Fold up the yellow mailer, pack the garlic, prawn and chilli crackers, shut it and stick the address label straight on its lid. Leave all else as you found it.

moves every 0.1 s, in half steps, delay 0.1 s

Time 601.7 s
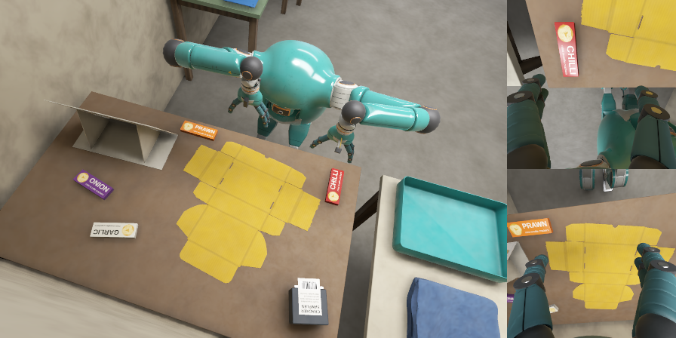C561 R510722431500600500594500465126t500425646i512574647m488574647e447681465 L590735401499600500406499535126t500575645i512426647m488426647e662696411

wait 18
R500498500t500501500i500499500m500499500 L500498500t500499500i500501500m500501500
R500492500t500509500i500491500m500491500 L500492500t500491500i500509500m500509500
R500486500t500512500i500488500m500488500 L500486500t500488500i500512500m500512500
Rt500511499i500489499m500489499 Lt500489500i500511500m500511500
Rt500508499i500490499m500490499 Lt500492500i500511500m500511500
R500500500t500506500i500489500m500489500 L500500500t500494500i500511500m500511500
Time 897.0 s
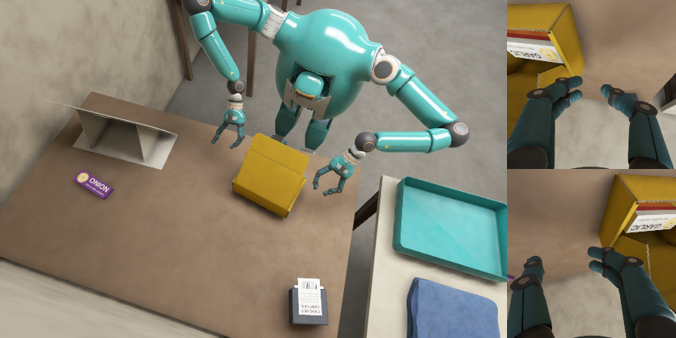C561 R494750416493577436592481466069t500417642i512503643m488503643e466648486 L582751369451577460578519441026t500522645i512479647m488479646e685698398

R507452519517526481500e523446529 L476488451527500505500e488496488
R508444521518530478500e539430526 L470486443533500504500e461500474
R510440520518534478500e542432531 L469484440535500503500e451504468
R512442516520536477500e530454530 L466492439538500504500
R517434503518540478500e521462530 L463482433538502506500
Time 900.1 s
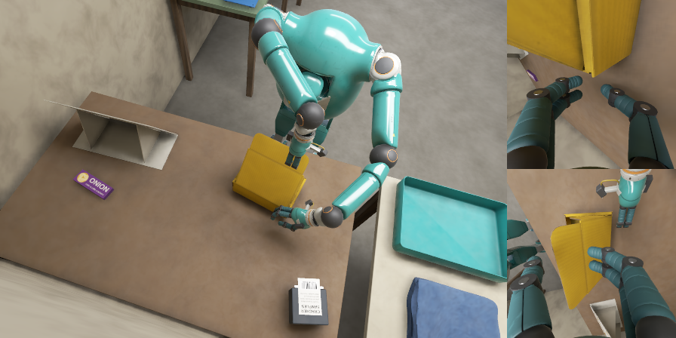C561 R548711376499600498451498413069t500417642i512503643m488503643e522645446 L542771346436573521559566453026t500522645i512479647m488479646e631720387

R505536497504500498500 L508500521
R497528490504500498500 L508500516
R491526486504500498500 L505500511
R491526486504500498500
R497526493
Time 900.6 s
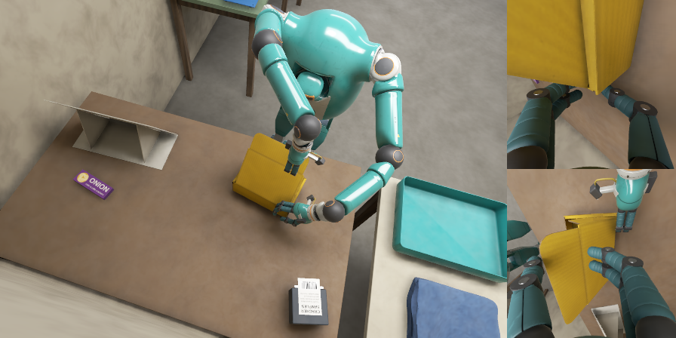C561 R549720374501600502452502413069t500417642i512503643m488503643e522652443 L544771351435573521559566454026t500522645i512479647m488479646e638721387

R500526500t500498499
R503528505500500500500t500502502
R503528505t500509506
R503528507496500502500t500516510
R501528506493500503500t500520512
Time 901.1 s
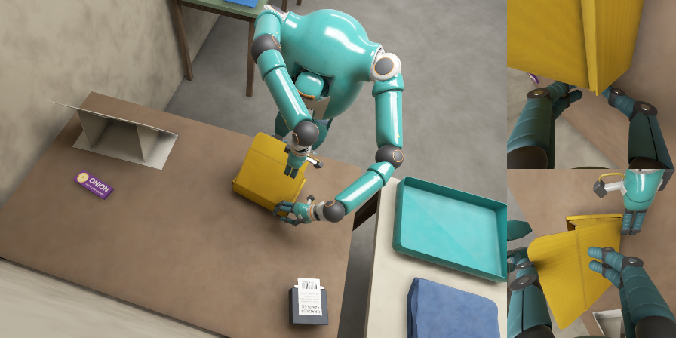C561 R550725376502600504452505413077t500408637i512503643m488503643e522656441 L544771351435573521559566454026t500522645i512479647m488479646e637721387

R500530504487502506500t500524512
R499530503485502510500t500528513
R498530501485500510500 Li500498499
R495528498486500509500
R496518497489502505500m500499500
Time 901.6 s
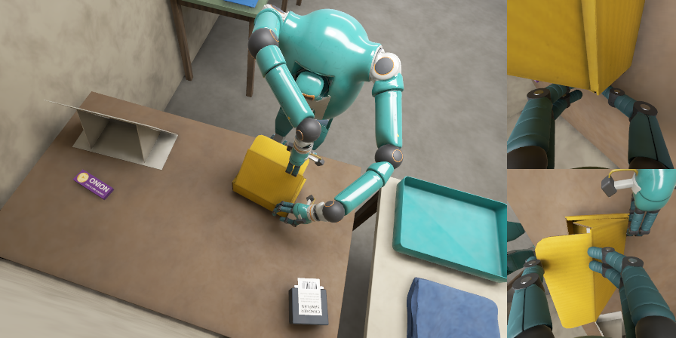C561 R552731379499600498452497412070t500416642i512503643m488503643e519652443 L543771350435573521560566454026t500522645i512480646m488479646e637721387

hold
Ri500499501m500498500
Ri500499502 Li500497501
Rm500497499
hold
hold
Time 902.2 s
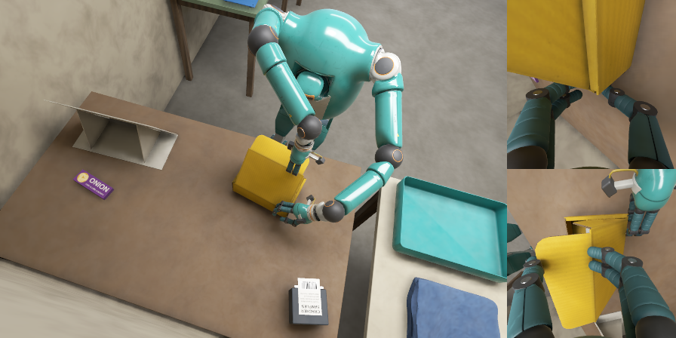C561 R552731380498600495452495413069t500416642i512502643m488503643e519650444 L543771350435573521560566454026t500522645i512479646m488479646e637721387

R494522492492500506500 Li500497501
R496532497486500509500
R497540499476500514500
R496544502468500520500i500502500m500502500
R496540500464500522500i500505501
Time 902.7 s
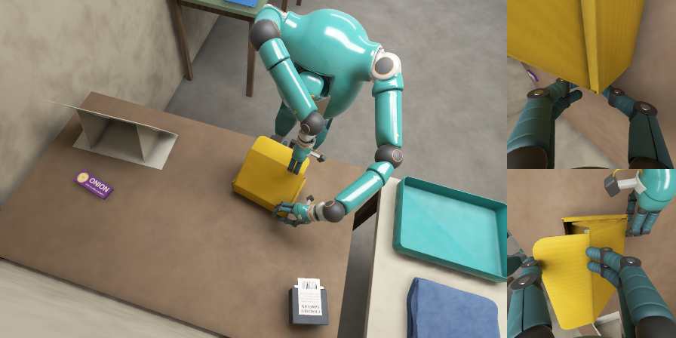C561 R553735382492598484452482414070t500413640i512500642m488500642e520647446 L543770350435573520560566454026t500522645i512480647m488479646e637721387

R493534495462500523500i500509503m500506502 Li500496500
R489530492460500524500i500511506m500508505e584470517
R487528491460500524500m500509506e579488511
R484528485461500521500i500508506m500507506e570506502
R481532480461502521500e554522492
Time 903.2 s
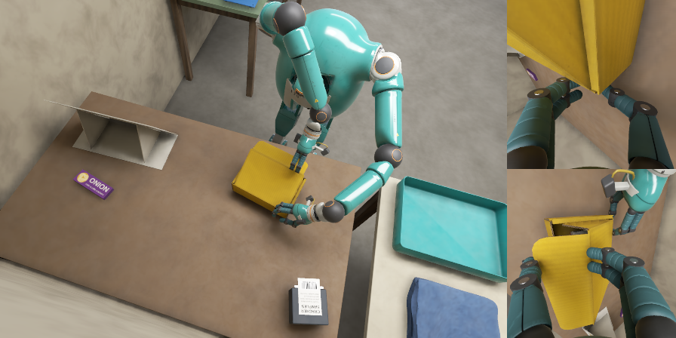C561 R555739384474585453459447426071t500413640i512501640m488501640e537636451 L543770349435574519561565455026t500522645i512480647m488479646e636720387

R475532472466502521500e532538478 Li500495500
R498502496502500499500e496498502 L499502498500500500500
R501498497505500497500i500505505m500506505e495492504
Ri500500501m500502501e508498503
R498508501496500502500i500497499m500498499 L502504504
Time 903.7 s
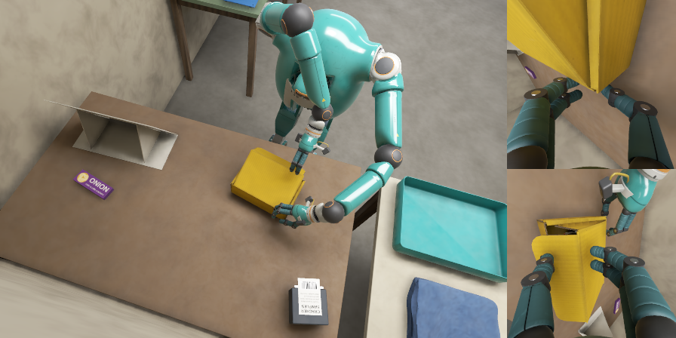C561 R555741384469577444463436432055t500433649i512506645m488505644e544636452 L542770348435574518562565456028t500522645i512476647m488479646e636720387

Ri500498499m500498499 Li500500499
Li500501499
Ri500499499 Li500502499
R494500492 L502504504i500502500
R491502486e484510490 L502506504i500502500
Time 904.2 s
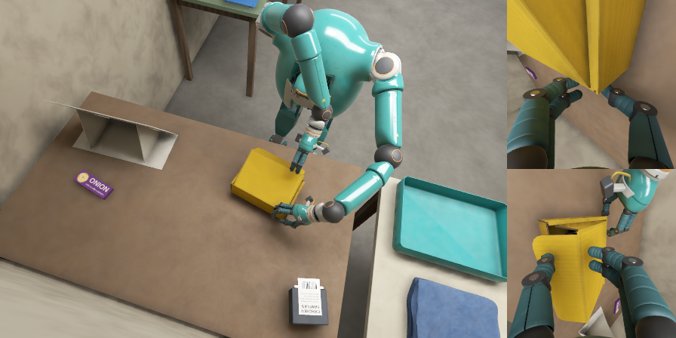C561 R555741384469577444463436433053t500433649i512503643m488503643e544637452 L543770348435574518561565455028t500522645i512476646m488479646e636720387

R488502479500502500500e472516484 Li500502500
R483502475e473516486 L503508505i500503500
R482500471500502500500e477514489 Li500503500
R482500473500502500500 L504508505i500503500
R483500475498504501500 L503508507i500504499
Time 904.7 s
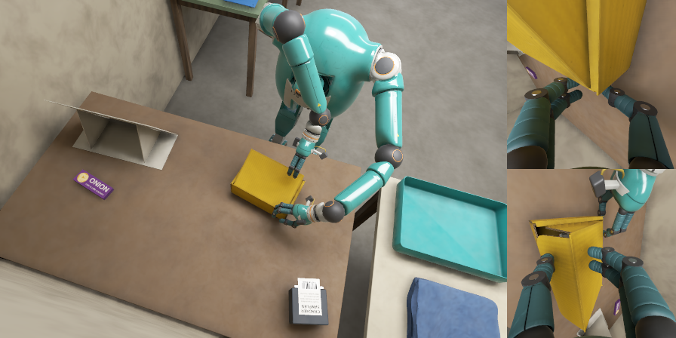C561 R552741379469578446461438432053t500433649i512503643m488503643e538640449 L543770348435573518561565455027t500522645i512477647m488479646e637720387

R486504480 Li500504499
R491500486
R494500492498500501500 Li500504499
R496500495
hold
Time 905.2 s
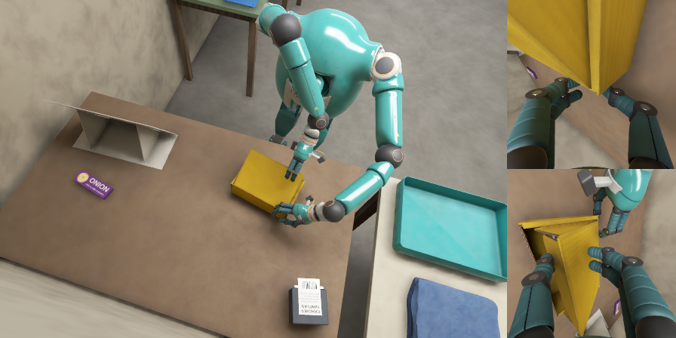C561 R550741376469579447460438432053t500433649i512503643m488503643e536642448 L543770349434573518561566456027t500522645i512478647m488479646e637720387

Li500505499
hold
R496502497
R497510499500500500500
R497520504502500499500
R498528505504500498500
R498528505505498497500
R496526500510498493500 L504508503
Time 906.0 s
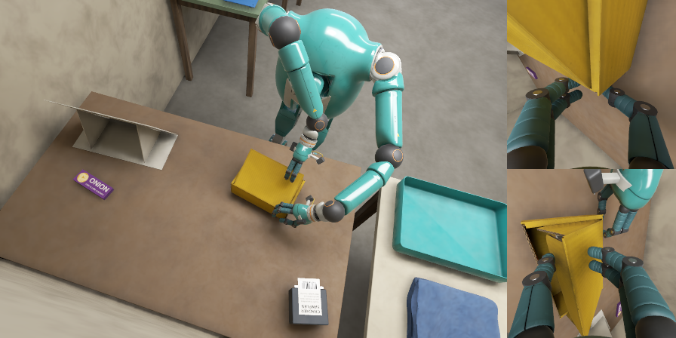C561 R550745377470581449460441430051t500435650i512503643m488503643e534645446 L543770349435573518561566456026t500522645i512479646m488479646e637720387

R496522495515500490500
R495520494519500489500i500499500m500499499 Li500504500
R494518492523500487500i500498499m500498498
R493516490524500486500m500497498
R494516492524500486500i500497499m500497499
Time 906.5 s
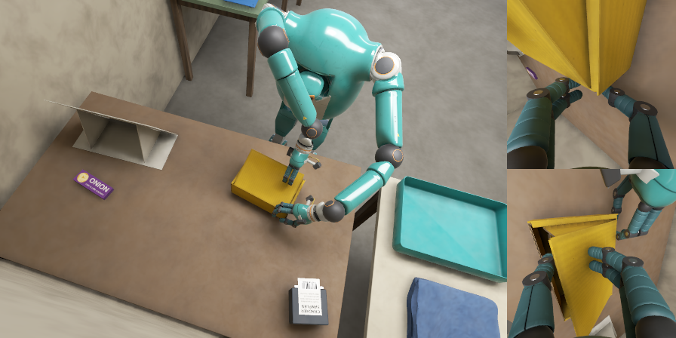C561 R549750377478590461455456422051t500434650i512503643m488503642e525651443 L543770349435573518561566455026t500522645i512479647m488479646e637720387

R496518497523500487500i500498500m500498501e474538488 Li500504499
R500522500521500488500
R503524507520500490500i500501501m500502502
R506528513518500491500i500501501m500502503
R508528516517500489500m500502503
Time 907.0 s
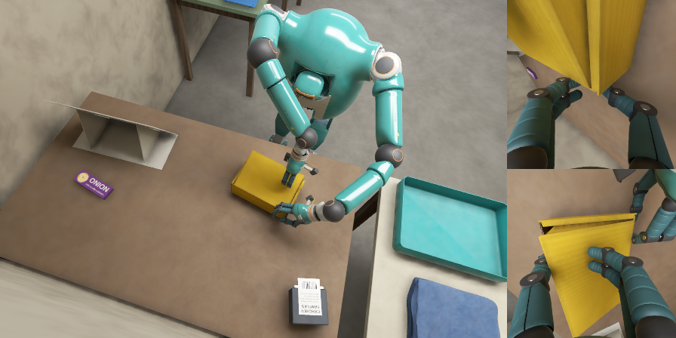C561 R550754377489597480452477416056t500430648i512503643m488503643e518660441 L543770349434573518561566455026t500522645i512479647m488479646e637720387

R509530518517500489500i500497500m500500502
R509528514517500489500i500498499m500496499 Li500502499
R508530512515500490500i500499499m500493496
R504526509512500492500m500492494 Li500500499
R503520507509500496500m500494494 Li500499500
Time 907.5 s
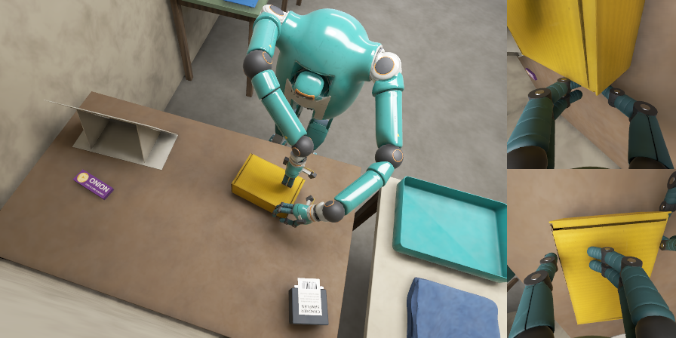C561 R552761381497600495451494413047t500438651i512502643m488502644e516669439 L543771349435574519561565455025t500522645i512482646m488479646e637721388

R502510504505500497500m500499498 Li500497501
Ri500502502m500504502
Ri500503503m500505504
Ri500503504m500504503
hold
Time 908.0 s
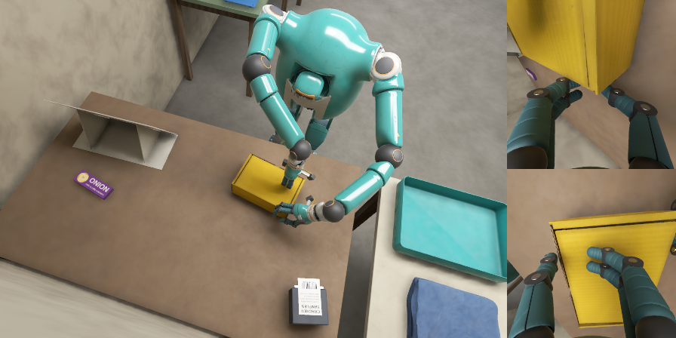C561 R552762382500600498450498413046t500438651i512502642m488500641e515672438 L543771349435574519561565455026t500522645i512480647m488479646e637721388

Ri500503504m500503502
R503504505t500493496i500513504m500513504 L502498495t500504500i500495500m500496500
R498486510t500499494m500513504 L508490480
R490464511t500500495 L519474466501500497500
R472442516496494500500t500507497e468442522 L541448465501490493500
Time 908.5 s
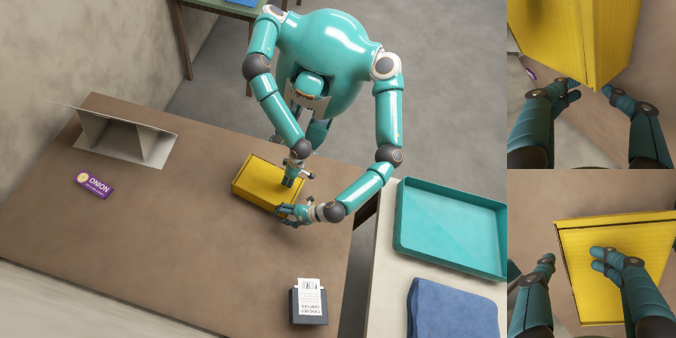C561 R552761383500600499451499413057t500435648i512509645m488509645e515670439 L544770347435574519561565455032t500525645i512476647m488476646e637720387

R455438526491486500500t500514499 L559430469501480488500
R441450533487478500500t500520499 L562432472501474488500
R429466537485472501500t500518500 L552444470503468492500
R420476537484468499500t500514500e419458557 L542458468501462497500
R419478535482468500500t500512500 L536470469501456502500
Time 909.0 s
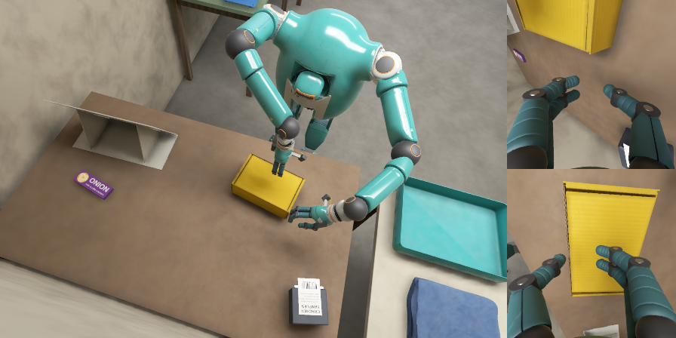C561 R539748390500599489465489407042t500456645i512514647m488514646e499655448 L558754338439579507574560469034t500526645i512475647m488475646e648710385

R420478537480468501500t500512500 L528484471498452505500
R418480537482468500500t500512500 L521494470497448508500e545490510
R420482537482468500500t500512500 L513506472497444512500
R429484532485470501500t500512500 L508512470498442514500
R447488523489478501500t500501500i500499500m500499500 L505514469498442514500
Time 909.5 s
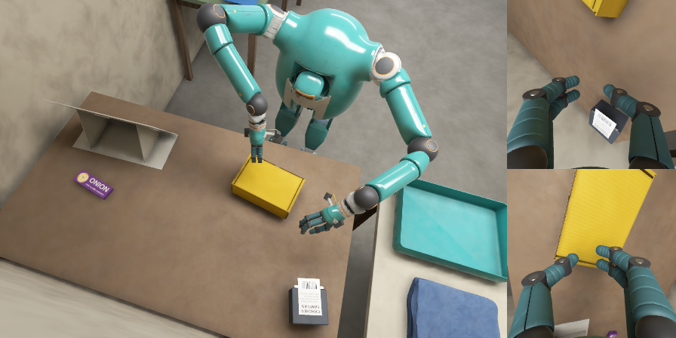C561 R517742399506596472494472404023t500474646i512514647m488514646e477649469 L565750329439575476577564504034t500526645i512475647m488475646e661707387

R467492514493488499500t500507497i500493498m500493498 L507514468496442515500
Rt500505500i500501500m500501500 L507516468496440515500
R496500502500498500500t500508498i500496498m500497498 L506514466496440515500
Rt500514495i500491496m500492496 L503514465495440513500
Rt500500501i500501500m500501500 L503514465495440513500
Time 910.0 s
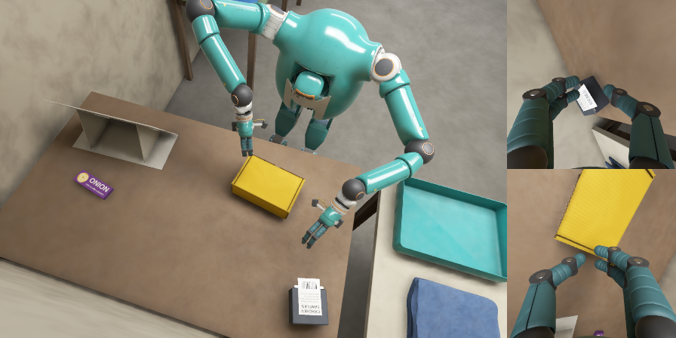C561 R509740403510594467505466406011t500484645i512512646m488512646e469650478 L567754319452566442555574539034t500526645i512475647m488475646e660714389

R499500498t500504499i500498500m500498500 L505514464495440513500
Rt500494503i500508503m500507503e505494497 L505514464495440513500
Rt500496502 L503514465495442513500
L502512468497446512500
L502510477497460508500
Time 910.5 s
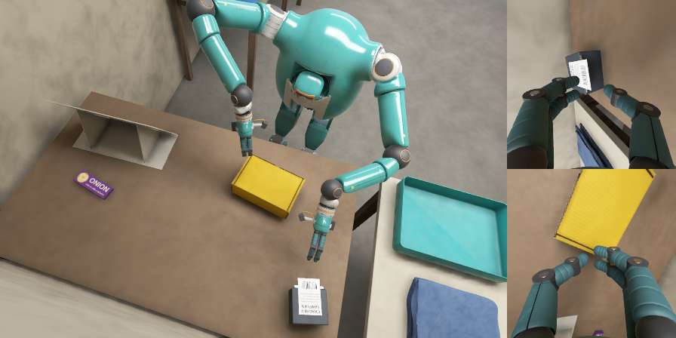C561 R509739403510594467505466406011t500485645i512513646m488513646e469649478 L569757308486559420514581557034t500526645i512475647m488475646e641726391

L502506486497476504500
L502504495499488503500
hold
hold
hold
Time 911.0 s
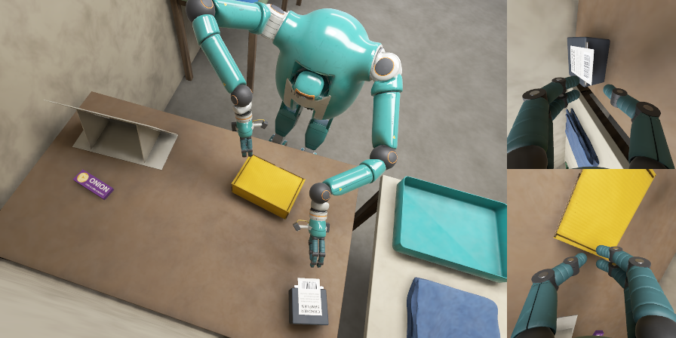C561 R509740403510594467505467406013t500485645i512515647m488514646e469649478 L569758305497557418501582557034t500526645i512475647m488475646e636727391

hold
L498502496i500501500
L493512481t500495500i500505500m500505500e486492494
L487522464
R500500500 L485526456500502500500t500495500i500505500
L485522456t500495500i500505500m500505500
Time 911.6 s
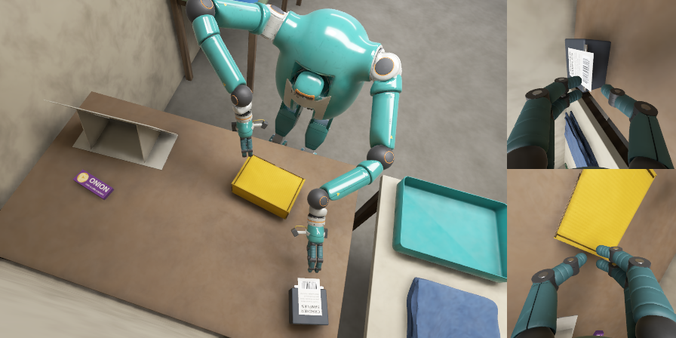C561 R509740403510594467505467406013t500485645i512515647m488514646e469650478 L567762300497558418502582558026t500522645i512479647m488479646e632726390

L491522462t500495500i500505500m500505500
L496522469t500495500i500505500m500505500
L500516478t500495500i500505500m500505500
L500510487t500495500i500505500m500505500
L501504493t500495500i500505500m500505500
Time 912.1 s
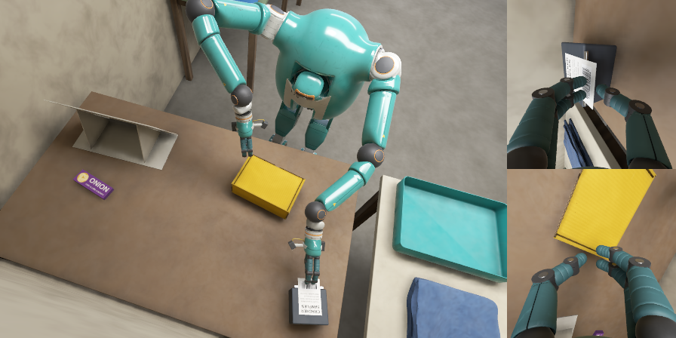C561 R509740403510594467505467406013t500485645i512515647m488514646e469649478 L566767291496558418502582557012t500515645i512486647m488485647e622724390

L499502498t500495500i500505500m500505500
Lt500495500i500505500m500505500
Lt500495500i500505500m500505500
Lt500499499i500502499m500501499
Lt500496498i500503498m500503498
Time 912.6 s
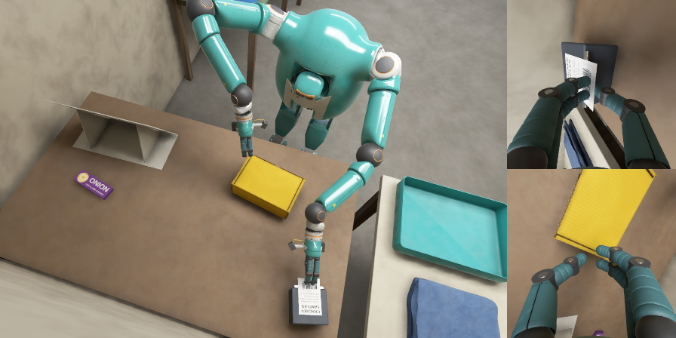C561 R509740403510594467505467406013t500485645i512515647m488514646e469649478 L566767291496557418502582557002t500510646i512491647m488491647e621724390

Lt500493496i500506497m500505497
Lt500492496i500507497m500507497
hold
hold
hold
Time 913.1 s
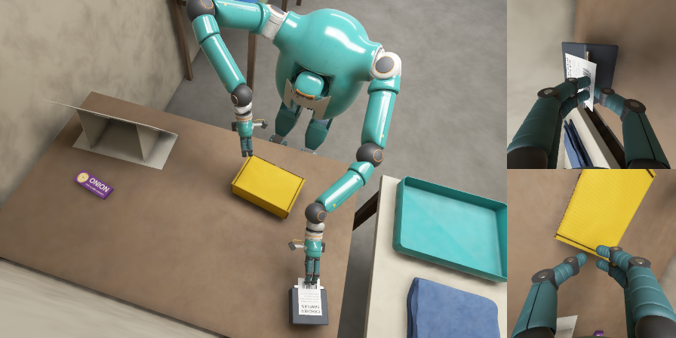C561 R509740403510594467505467406013t500485645i512515647m488514646e469649478 L566767291496557418502582557000t500508645i512491647m488491646e621723390

hold
hold
R480506514 L501496502
R459514531 L501488502
R435520549 L499476503
R418526564e458514578 L500466504
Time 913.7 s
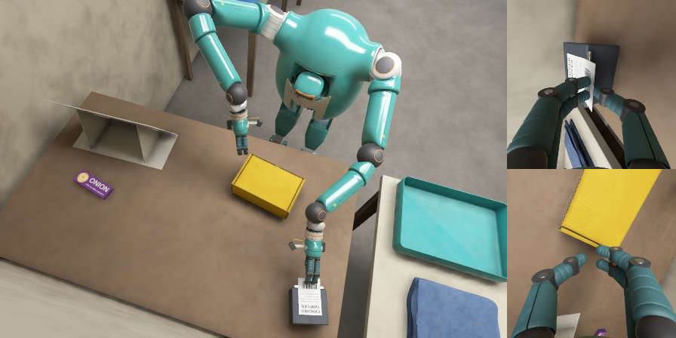C561 R504742407510594467505467406013t500485645i512515647m488514646e466651482 L566766291496557418502582557000t500507644i512492646m488492646e622723390

R413528569e462514583 L500458513
R421526562 L502456519t500496498
R440522547 L501460524i500505498
R462514527 L501462526
R482506513 L502470521
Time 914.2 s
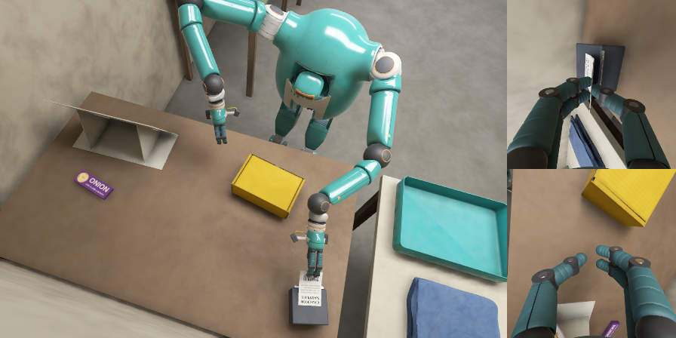C561 R484748423511594467505466406013t500484645i512515647m488514646e457656502 L566755296496558418502582558000t500507644i512493646m488493645e627722389

L502480514
hold
L501498502
L500500500
hold
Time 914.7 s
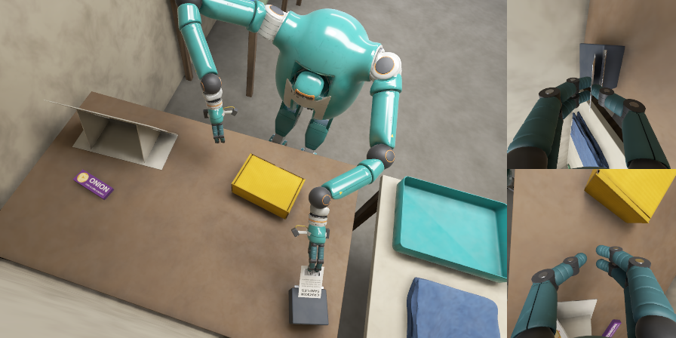C561 R482749424510594467505467406013t500484645i512515647m488514646e456656504 L566751298496558418502582557000t500507644i512493646m488493645e630722388

R502500495 L500498500
R511498477500498500500 L499484503
R525496455499494498500 L498470505e505484493
R542496426500490496500 L493462523498502501500
R552494406499486494500e527506409 L488460544497506499500
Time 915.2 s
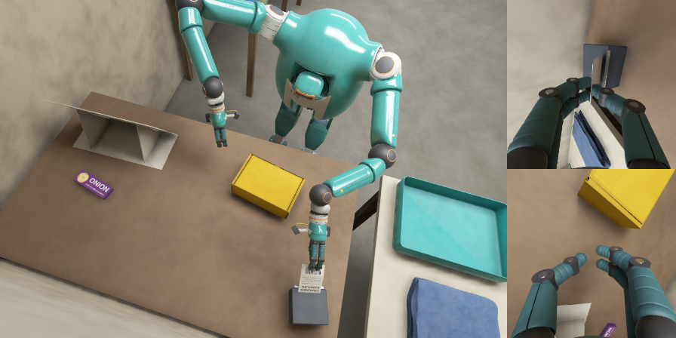C561 R486748417512594467507466406013t500484645i512515647m488514646e457656499 L566747299496557418502582557000t500507644i512493646m488493645e631720387

R559494398499484494500 L481470562496510500500
R559492396499484494500 L474480579495512503500
R557494397499486494500 L468494595492512502500
R557492397498486492500e544536416 L466498603492514502500
R557494401498486492500e551538417 L463504607492516502500e513524514
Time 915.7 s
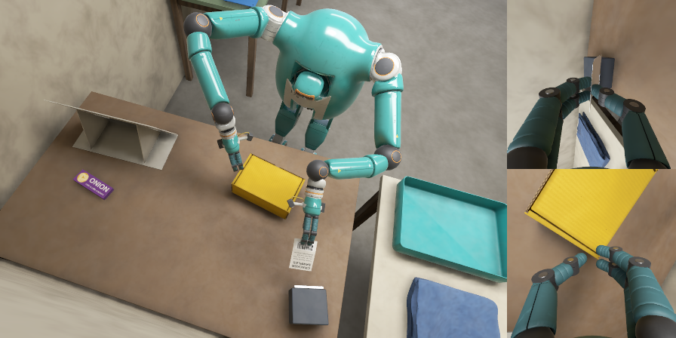C561 R502746389523593470519466408013t500484645i512515647m488514646e466662474 L559741320487552416507585552000t500507644i512493646m488493645e637724389

R553494408497486495500e553540426 L464504609490516503500e506524513
R538496433498490496500e545532445 L462506610490516503500
R524498457499494498500 L462506610493516503500
R510496480 L463502611493516503500
R502502495 L463506611492516502500
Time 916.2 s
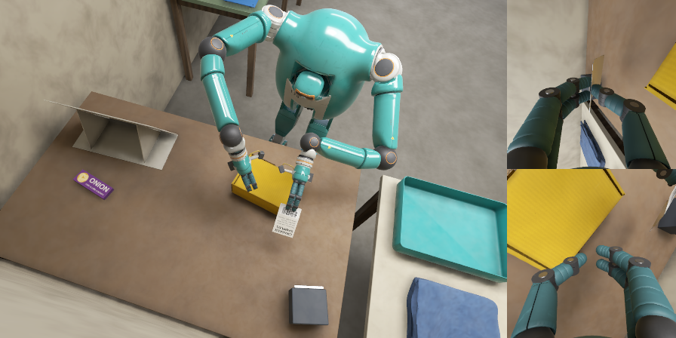C561 R513745370530592473526465410013t500484645i512515647m488514646e479671456 L549741350472545415512589543000t500507644i512493646m488493645e638731393

L462506610490516503500e470526517
L461504608490516503500e465524515
L464504604492516502500e462524518
L468502595492514502500e461522521
L477502571494510501500e470514517
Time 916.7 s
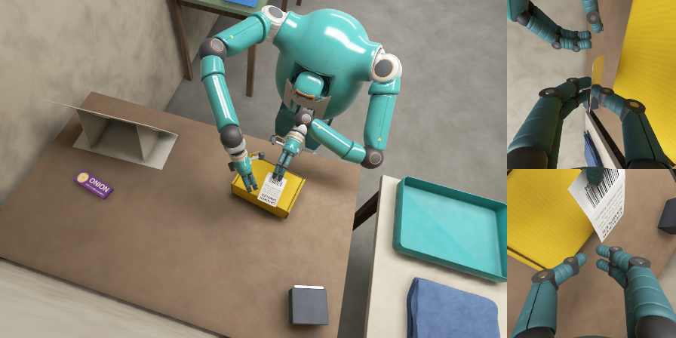C561 R513745370529591472526464410013t500484645i512515647m488514646e479672456 L539742380459537417516593533000t500507644i512493646m488493645e630739398

L484504545498506501500
L493502521498504501500
hold
hold
hold
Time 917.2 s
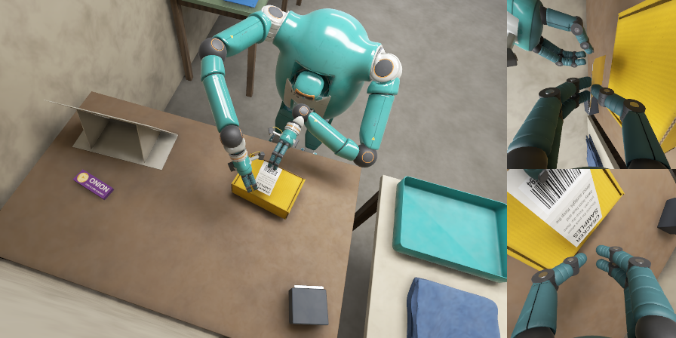C561 R513745370529591472526464410013t500484645i512515647m488514646e479672456 L536742388455534418516594530000t500507644i512493646m488493645e625741401

B496499500
B486496499
B476493498
B475492498
B485495499
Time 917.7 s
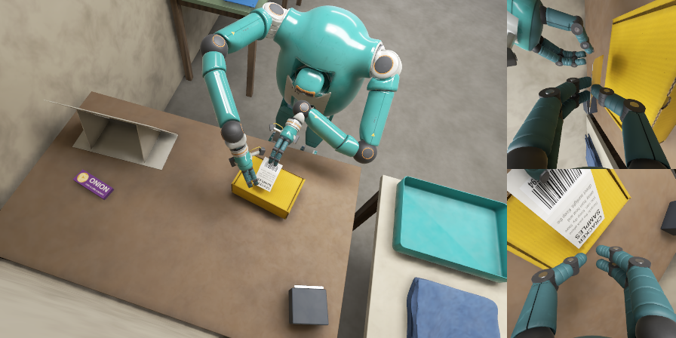C561 R514745377529592472526465410013t500484645i512515647m488514646e480672461 L537742395455534418516594530000t500507644i512493646m488493645e626741406

hold
hold
hold
L500496504500500500500
hold
